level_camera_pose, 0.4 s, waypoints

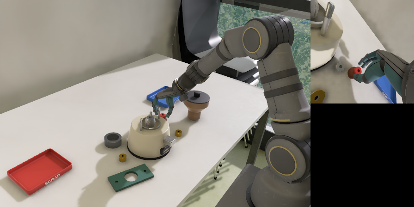R 61 552 887, 0 100 0, -87 0 48, 28, tips 13 20 104, 20 60 105, 5 61 105. Base. Camera 1334, 3 50 87, 100 -6 0
R515638472500600500413500548028t500500500i500500500m500500500 B500500500

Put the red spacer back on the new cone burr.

R515640472500600500413500548023t500506499i500497500m500497499
